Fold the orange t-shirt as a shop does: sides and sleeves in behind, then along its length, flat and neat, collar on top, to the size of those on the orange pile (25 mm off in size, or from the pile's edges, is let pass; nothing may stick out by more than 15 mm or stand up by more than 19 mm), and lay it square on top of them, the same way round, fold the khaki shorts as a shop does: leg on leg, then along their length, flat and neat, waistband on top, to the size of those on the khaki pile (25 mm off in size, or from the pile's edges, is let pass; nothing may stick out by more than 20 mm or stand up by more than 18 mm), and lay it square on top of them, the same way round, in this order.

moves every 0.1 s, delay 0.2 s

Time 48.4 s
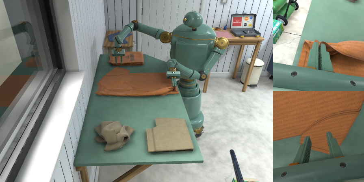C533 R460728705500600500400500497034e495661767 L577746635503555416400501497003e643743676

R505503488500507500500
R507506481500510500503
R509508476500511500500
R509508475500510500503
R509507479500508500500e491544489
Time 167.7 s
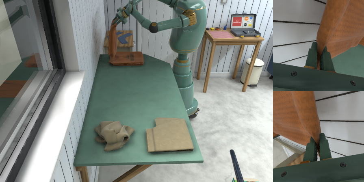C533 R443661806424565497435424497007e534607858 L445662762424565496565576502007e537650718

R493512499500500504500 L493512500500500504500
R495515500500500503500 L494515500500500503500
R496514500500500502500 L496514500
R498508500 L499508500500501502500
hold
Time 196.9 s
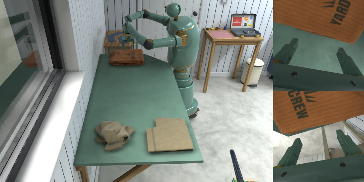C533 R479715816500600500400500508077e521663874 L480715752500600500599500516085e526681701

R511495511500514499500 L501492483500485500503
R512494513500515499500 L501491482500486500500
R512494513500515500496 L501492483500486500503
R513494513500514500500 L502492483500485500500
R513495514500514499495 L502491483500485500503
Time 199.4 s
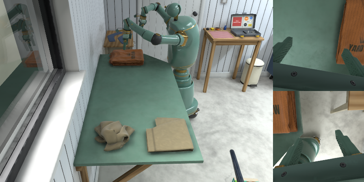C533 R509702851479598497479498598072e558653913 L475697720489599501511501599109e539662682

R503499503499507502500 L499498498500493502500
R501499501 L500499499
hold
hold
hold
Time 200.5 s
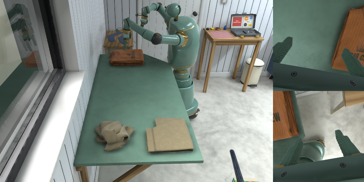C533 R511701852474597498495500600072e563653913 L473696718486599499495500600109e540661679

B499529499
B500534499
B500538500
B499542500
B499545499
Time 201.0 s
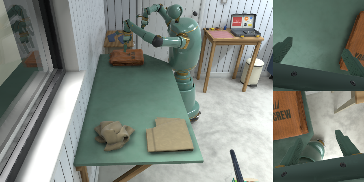C533 R512700837474597498495500600072e564653899 L474695702486599499495500600109e540661665

B500549499
R501500500500501500500 B500552499
B499555499
R501499499 B499557499
B499560499
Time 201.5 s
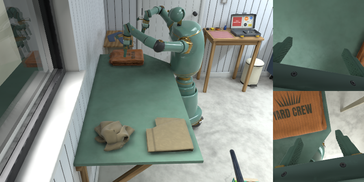C533 R513701812474597498496500600072e565653874 L475696677486599499496500600109e541661640

B499562499
B500564499
B500565499
B499567499
B499567499
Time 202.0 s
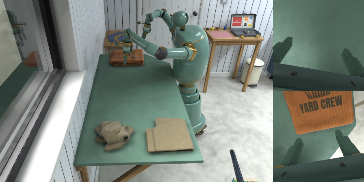C533 R515700779474597499496500600072e568653841 L477696645486599499496500600109e543661607

B499568499
B499568499
B499568498
B499567499
B500566499
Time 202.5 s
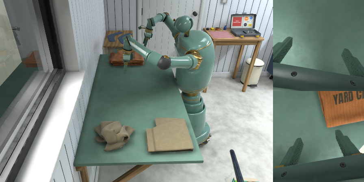C533 R518701742474597499497500600072e570653804 L478696608486599499496500600109e544661570

B500565499
B499564499
B499562499
B499560499
B499557499
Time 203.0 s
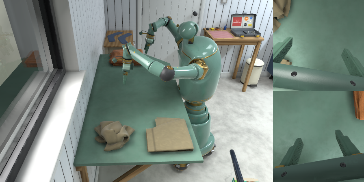C533 R519701707474597499497500600072e572653768 L479696573486599499497500600109e545661535

B500554499
B500552499
B499549499
B499545499
B500541499
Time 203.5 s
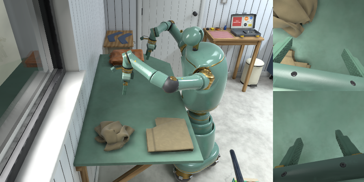C533 R521700679474597499497500600072e574653737 L480696545486599499497500600109e546661504

B500537500
B499533500
B499529499
B500525499
B500521500
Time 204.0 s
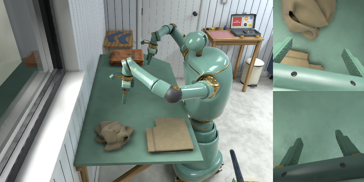C533 R522701654474597499498500600072e575653716 L481696521486599500497500600109e547661482

B500516500
B500511500
B500506500
hold
hold
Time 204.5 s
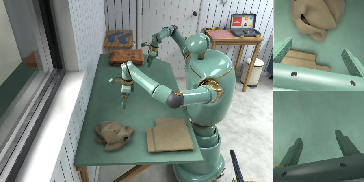C533 R522700644474597499498500600072e576653705 L481696511486599500498500600109e547661472

L506510503500500498493
L513521505500500496486
L517529507500499495500
L518532509500499495492
L519534509501500495500
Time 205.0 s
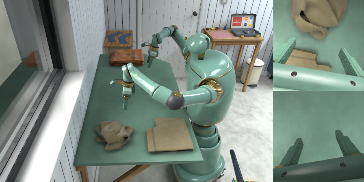C533 R522701644474597499498500600072e576653705 L484700511489599499498500600095e547663471

L519533509501500495493
L516528507500499495500
L513521505500499496500
L508511503
hold
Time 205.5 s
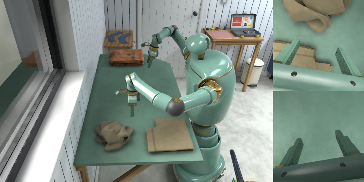C533 R522700644474597499498500600072e576653705 L493717516497600500497500600080e548670468

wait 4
L500499500
hold
hold
L497506502500495499496
L494513505500490499492
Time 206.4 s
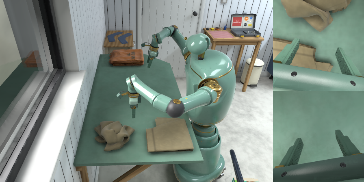C533 R522701644474597499498500600072e576653705 L495721517499600500496500600080e548671467

L492517507501487500500
L491519507501487500496
L491521507500487500500
L491522508500487500496
L491522508500487500500
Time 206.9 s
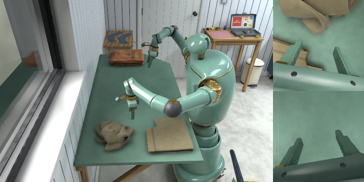C533 R522701644474597499498500600072e576653705 L492728520501600500479500598068e545674471

L492522506500488501496
L494521504500488501500
L496520503501488500500
L497519503501492500500
L498519501
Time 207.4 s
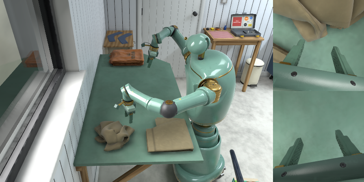C533 R522700644474597499498500600072e576653705 L487740523501600500456500590060e541679476

L498519501500499501500
L498519501500499501500
L499518501500499500500
L500516500500499500500
L500513500
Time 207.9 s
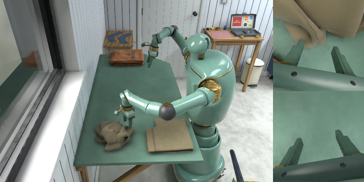C533 R522700644474597499498500600072e576653705 L486751524500600500449500586060e540685478

L500510500500499500500
hold
hold
hold
L501500500500499501487
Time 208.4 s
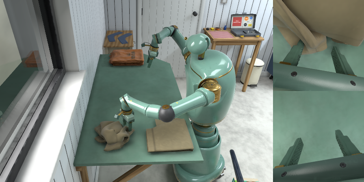C533 R522701644474597499498500600072e576653705 L486758524501600500447500585060e540689479

hold
L501500500500500500500
hold
L500500500500500500488
hold
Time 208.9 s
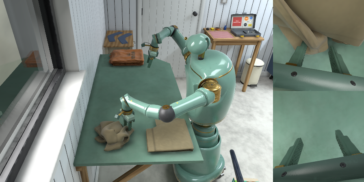C533 R522701644474597499498500600072e576653705 L486758524500600500447500585047e540689478

hold
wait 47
L501500501500500500490
L501500501500500500490
L500500500500500500490
hold
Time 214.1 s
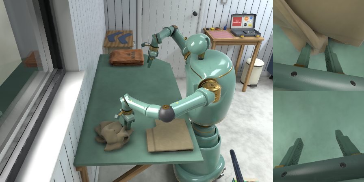C533 R522701644474597499498500600072e576653705 L486758524500600500447500585025e540689479

L501499500501500500503
hold
L500500500500500500490
L500500500500500500490
L501500500500500500491
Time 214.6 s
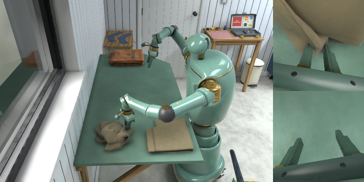C533 R522700644474597499498500600072e576653705 L486758524500600501447499585023e540689478

L501499500500500500497
hold
hold
L500500500500500500495
L500500500500500500495
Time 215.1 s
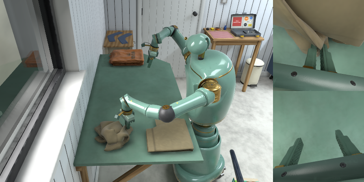C533 R522701644474597499498500600072e576653705 L486758524500600501447500585010e540689478

hold
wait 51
L500491500
L499482500
L498475500
L498472500
